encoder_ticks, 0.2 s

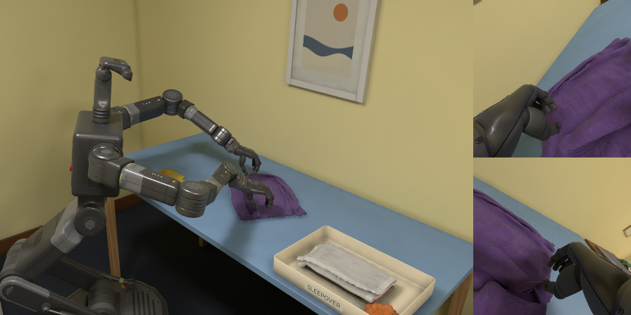R joints 86 38 -91 97 27 -64 79, 637 -149 832, 29 -1 -96, 96 -5 29, 26, tips 15 26 124, 21 67 125, 4 67 125, -12 68 122, -28 69 109. L joints 106 29 -115 85 51 -47 77, 668 128 847, 17 -2 -99, -98 5 -17, 26, tips 15 -26 125, 21 -67 125, 4 -68 125, -12 -67 122, -28 -70 109. Torso joints 209. Base. Camera 125 -1656 1721, 24 89 -40, 97 -24 3
3029,2476,1007,3155,2359,1317,2950,26,15,26,124,21,67,125,4,67,125,-12,68,122,-28,69,109,3254,2379,744,3014,2629,1509,2920,26,15,-26,125,21,-67,125,4,-68,125,-12,-67,122,-28,-70,109,209,0,0,2048

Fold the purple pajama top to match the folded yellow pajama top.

3052,2458,1018,3105,2423,1326,2898,26,15,26,124,21,67,125,4,67,125,-12,68,122,-28,69,110,3262,2368,750,2980,2666,1516,2881,26,15,-26,124,21,-67,125,4,-67,125,-12,-67,122,-28,-70,109,209,0,0,2048
